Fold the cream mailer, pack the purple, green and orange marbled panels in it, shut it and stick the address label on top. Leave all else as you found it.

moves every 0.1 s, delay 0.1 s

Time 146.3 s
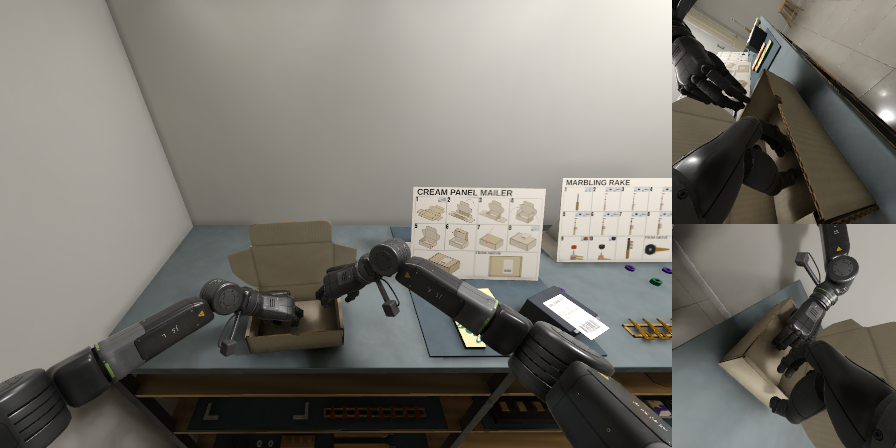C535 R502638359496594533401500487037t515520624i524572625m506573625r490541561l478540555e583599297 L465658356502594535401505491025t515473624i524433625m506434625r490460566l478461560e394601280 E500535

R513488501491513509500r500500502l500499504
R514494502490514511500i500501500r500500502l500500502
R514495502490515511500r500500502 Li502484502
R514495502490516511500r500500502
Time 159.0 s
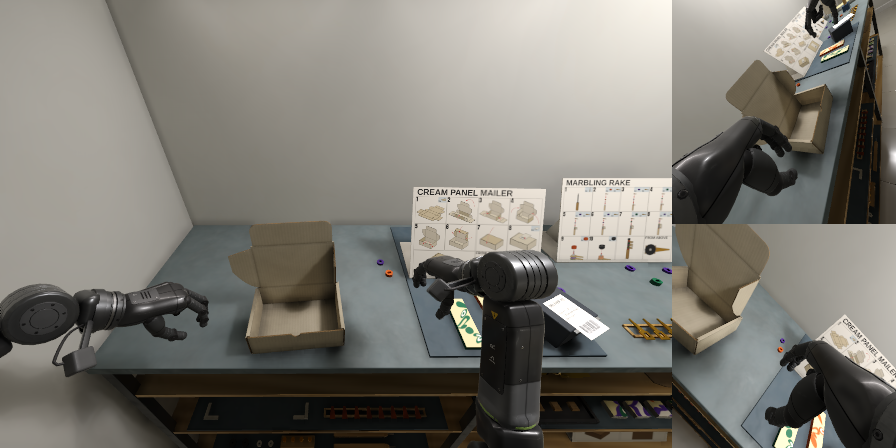C535 R551612339498600508474491596065t515506624i523587626m506586625r490540566l479539559e563630270 L426618325514598515431521431025t515473624i524433625m506434625r490460566l478461560e363560237 E500535

hold
hold
hold
L501498499
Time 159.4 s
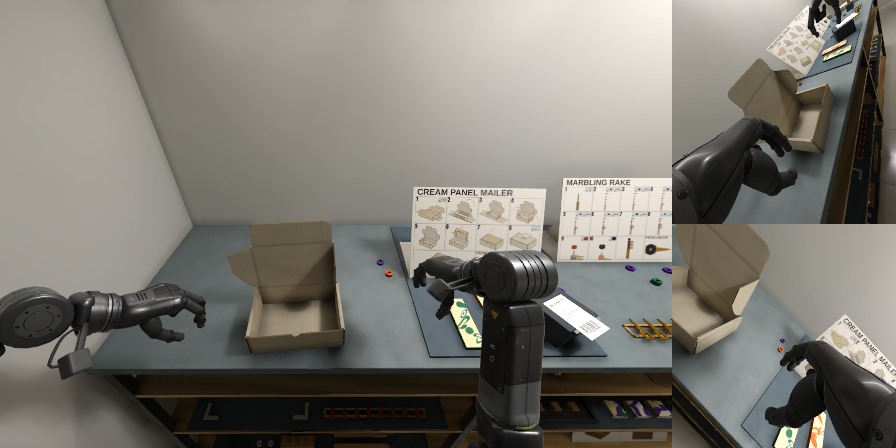C535 R551613339498600508474491596065t515506624i523587626m506586625r490540566l479539559e563630269 L426618324515598515431521430025t515473624i524433625m506434625r490460566l478461560e363560236 E500535

R501499499
R500499499
hold
hold
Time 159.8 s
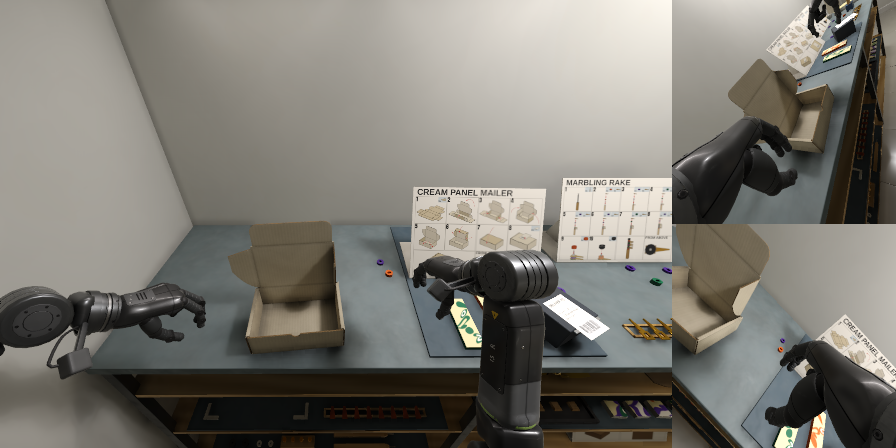C535 R551612339498600508474491596065t515506624i523587626m506586625r490540566l479539559e563630270 L426618324515598515431521430025t515473624i524433625m506434625r490460566l478461560e363559237 E500535

L500499499
hold
R512495495502500500500
R532487488504501501500e522500495
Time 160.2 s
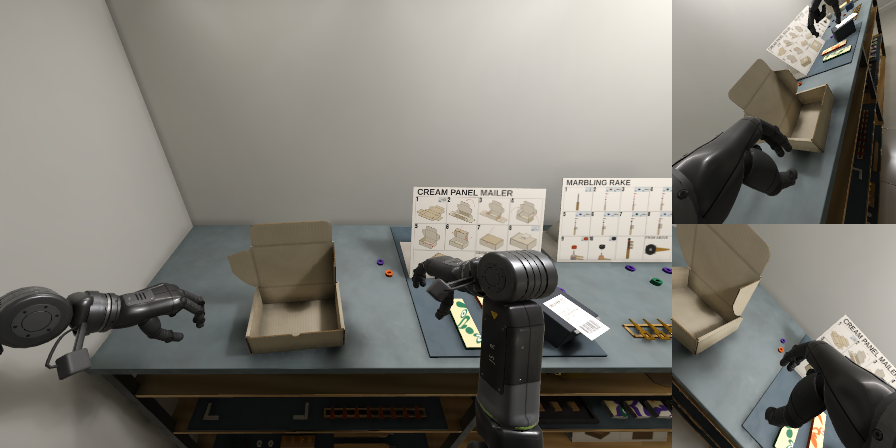C535 R550612339498600508474491596065t515506624i523587626m506586625r490540566l479539559e562630269 L425618324515598515431521430025t515473624i524433625m506434625r490460566l478461560e363559236 E500535

R549481482506502502500e538499492 L502499500
R556478480507502502500e542497490
R556478479507502502500
R556477480507502501500
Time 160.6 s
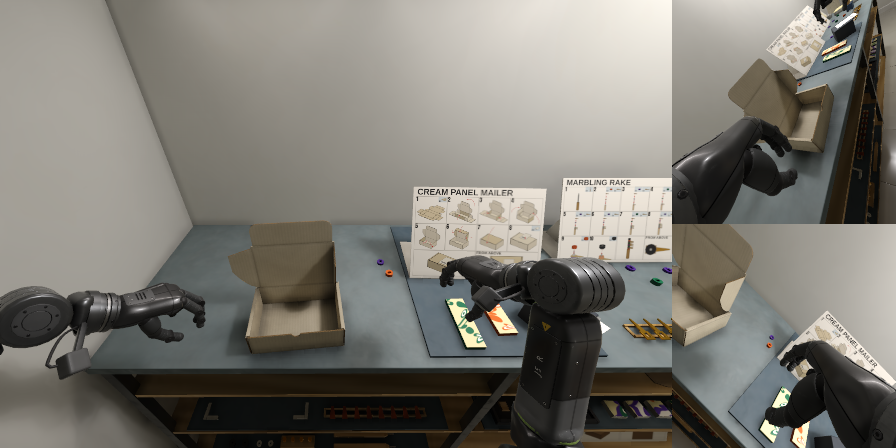C535 R566606334496599515476484596065t515506624i523587626m506586625r490540566l479539559e574629267 L426617324515598515431521430025t515473624i524433625m506434625r490460566l478461560e363559236 E500535

R554478480507502501500
R554479481507502501500e532492490
R554479480507502502500e539490483
R555479480506502502500e544488476
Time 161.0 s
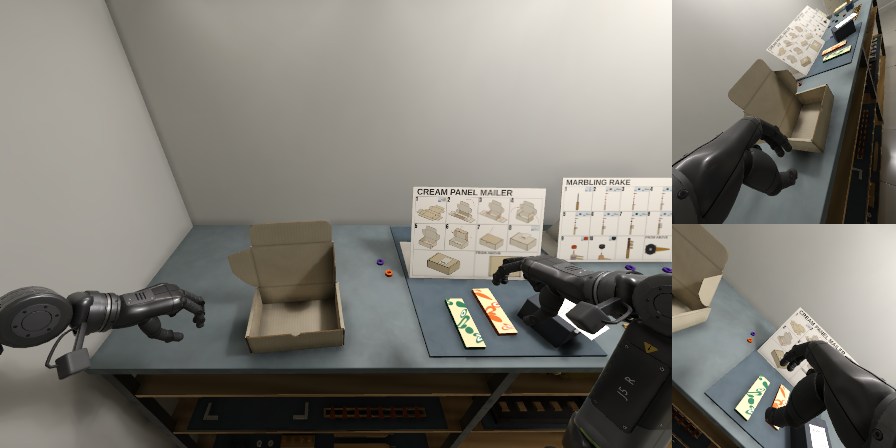C535 R587597326495597526479474594065t515506624i523587626m506586625r490540566l479539559e585627264 L425618324515598515431521430025t515473624i524433625m506434625r490460566l478461560e362559236 E500535

R556479480506502502500e544486472
R555479481507502501500e539485472
R554479481507502501500e536484471
R553478480507502501500e533483470
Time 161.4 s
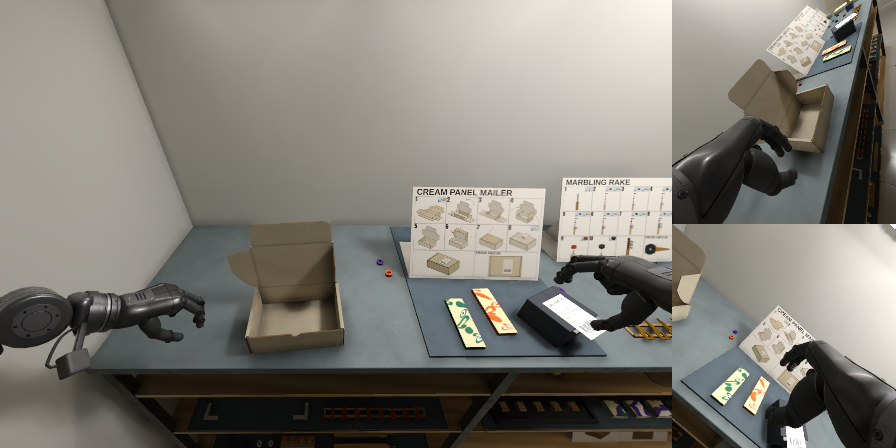C535 R605590320493594533482466592065t515506624i523587626m506586625r490540566l479539559e601622254 L425618324515598515431521430025t515473624i524433625m506434625r490460566l478461560e362559237 E500535

R542482485505502501500e526485474
R523490492503501501500e514491484
hold
R500500501
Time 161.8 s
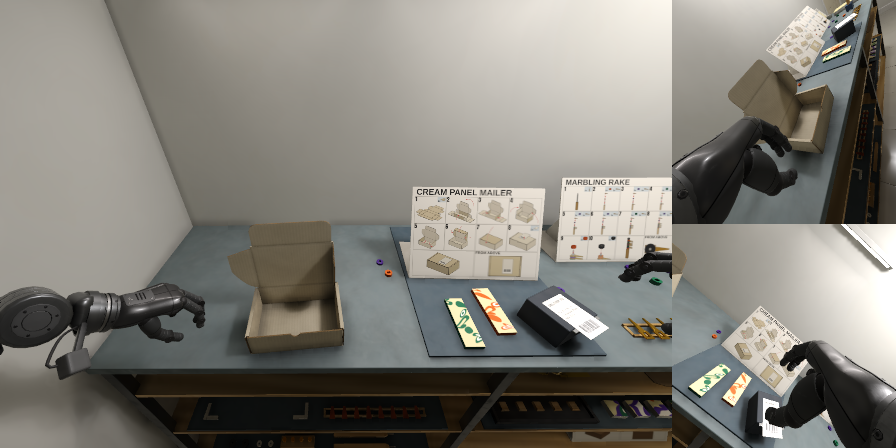C535 R624582313493591542484458589065t515506624i523587626m506586625r490540566l479539559e611616244 L425617324514598515431521431025t515473624i524433625m506434625r490460566l478461560e362559237 E500535

hold
hold
R499499501
R498498503501498499500
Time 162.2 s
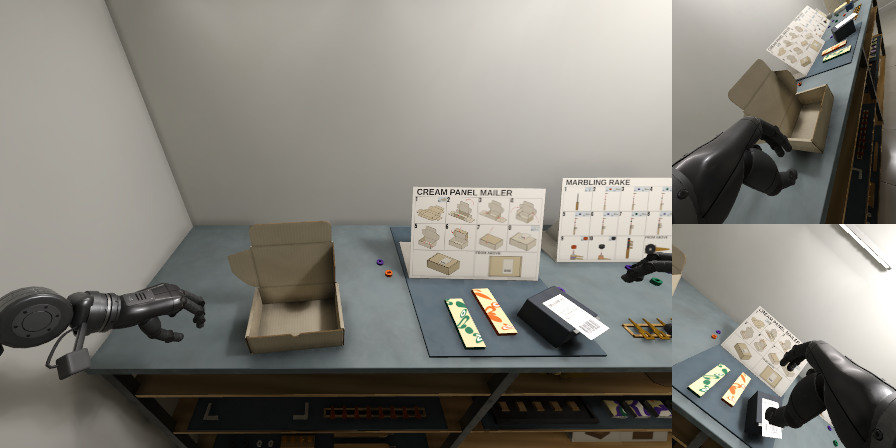C535 R624582313493591542484458589065t515506624i523587626m506586625r490540566l479539559e612616244 L425618324515598515431521430025t515473624i524433625m506434625r490460566l478461560e362559237 E500535

R495496506502496498500
R493493509503493497500e506495499
R490491511503491496500e509492497
R487489513504489495500e511489497
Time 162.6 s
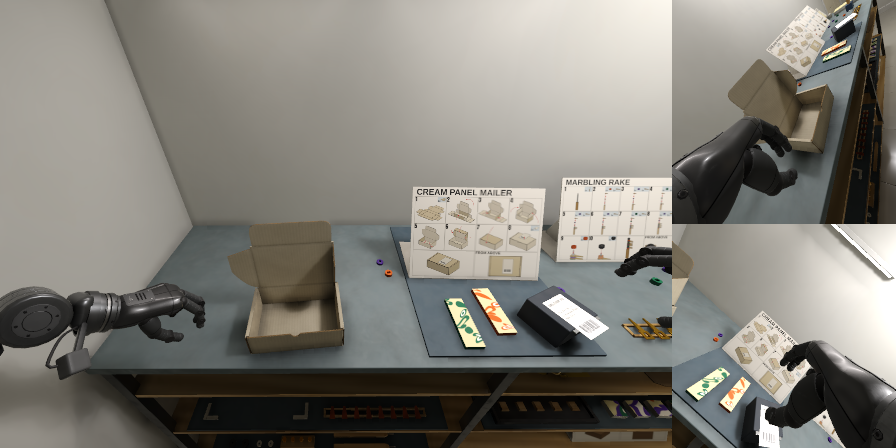C535 R622580315493590544477456587065t515506624i523587626m506586625r490540566l479539559e612615244 L425618324514598515431521430025t515473624i524433625m506434625r490460566l478461560e362559237 E500535

R483487515505487494500e511488499
R480487517506485494500e513486498
R477486518506483495500e514484498
R474486518507482496500e515482498
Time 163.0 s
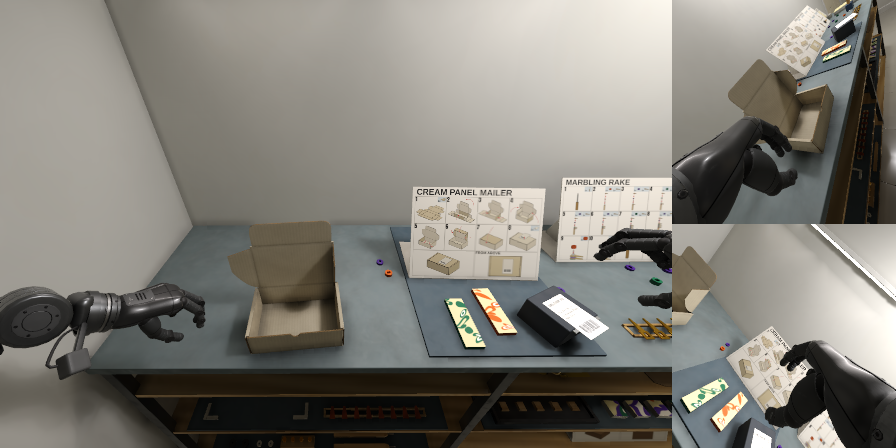C535 R615576321491587548459453578065t515506624i523587626m506586625r490540566l479539559e617610243 L425617324514598515431521431025t515473624i524433625m506434625r490460566l478461560e362559237 E500535

R472485518507481496500e516479498
R471487518507481497500e517477497
R470487518507481499500e517473497
R470490517506482501500e517472496
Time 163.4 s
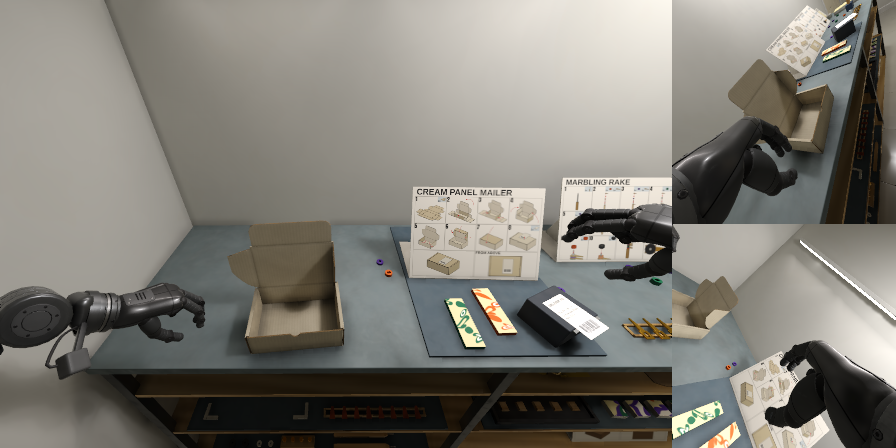C535 R604570328483584552438450561065t515506624i523587626m506586625r490540566l479539559e624602243 L425617324514598515431521430025t515473624i524433625m506434625r490460566l478461560e362559237 E500535

R472491516505483503500e516470496
R474494515504485505500e516468495
R477496514503488507500e514467495
R480500513500491509500e513466494
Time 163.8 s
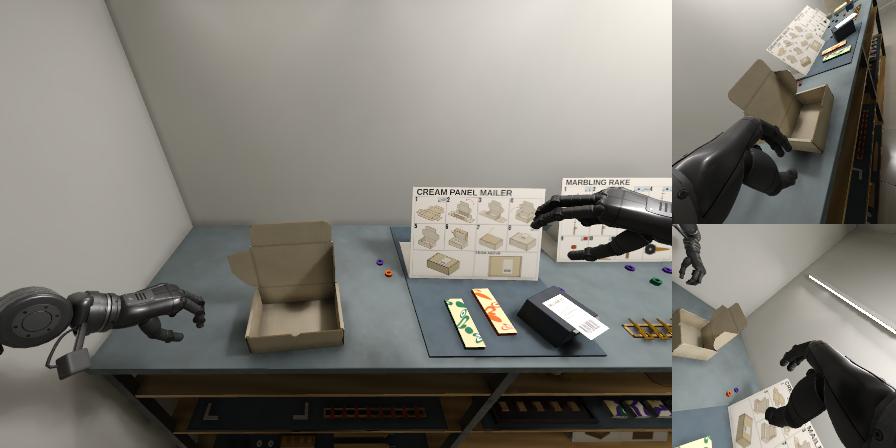C535 R593567334468580551429444543065t515506624i523587626m506586625r490540566l479539559e630590241 L425618324514598515431521430025t515473624i524433625m506434625r490460566l478461560e362559237 E500535

R483501510497493510500e512464494
R486503507494496512500e510464494
R489505505491498513500e508465495
R492506504488500514500e507463493
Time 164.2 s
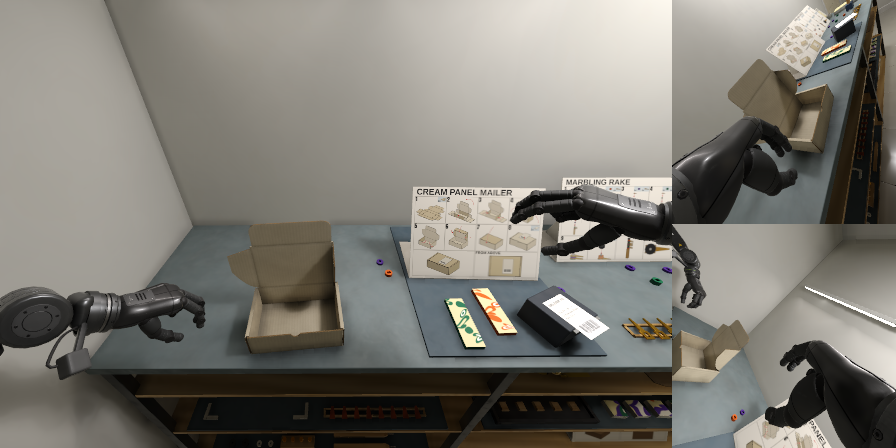C535 R586568337453577544434437540065t515506624i523587626m506586625r490540566l479539559e635576239 L425618324514598515431521430025t515473624i524433625m506434625r490460566l478461560e362559237 E500535

R495507502486502515500e505464494
R499506502485505516500e504464493
R503505502484507517500e501464495
R508505505483511518500
